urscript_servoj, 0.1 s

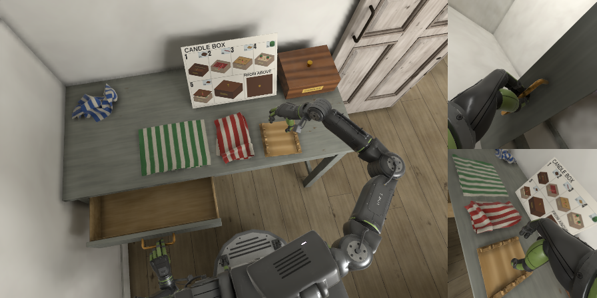R joints 85 51 -78 85 93 -61 0, 573 -217 971, -7 10 -99, 82 57 0, 60, tips 15 9 124, 24 84 125, 6 84 125, -10 40 66, -22 39 60. L joints -1 59 -84 74 -99 -108 158, 279 409 725, 97 5 -23, -23 8 -97, 0, tips 17 -40 124, 24 -48 125, 5 -44 121, -10 -43 56, -22 -42 50. Torso joints 381. Base. Camera 122 138 2052, 35 -9 -93, -27 -96 -2
servoj([1.4890, 0.8898, -1.3674, 1.4887, 1.6266, -1.0616, 0.0049]) # right
rq_move(96) # right
set_thumb([0.015, 0.009, 0.124]) # right
set_index([0.024, 0.084, 0.125]) # right
set_middle([0.006, 0.084, 0.125]) # right
set_ring([-0.010, 0.040, 0.066]) # right
set_little([-0.022, 0.039, 0.060]) # right
servoj([-0.0094, 1.0239, -1.4747, 1.2926, -1.7238, -1.8871, 2.7597]) # left
rq_move(255) # left
set_thumb([0.017, -0.040, 0.124]) # left
set_index([0.024, -0.048, 0.125]) # left
set_middle([0.005, -0.044, 0.121]) # left
set_ring([-0.010, -0.043, 0.056]) # left
set_little([-0.022, -0.042, 0.050]) # left
set_torso([0.381])
set_base([0.000, 0.000, 0.0000])

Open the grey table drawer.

servoj([1.4907, 0.8908, -1.3665, 1.4891, 1.6277, -1.0634, 0.0048]) # right
servoj([-0.0622, 1.0367, -1.4427, 1.3085, -1.7470, -1.9036, 2.7571]) # left
set_thumb([0.018, -0.059, 0.117]) # left
set_index([0.021, -0.040, 0.121]) # left
set_middle([0.005, -0.043, 0.121]) # left
set_ring([-0.011, -0.043, 0.056]) # left
set_little([-0.021, -0.041, 0.051]) # left
set_torso([0.380])
set_base([0.000, 0.000, -0.0002])
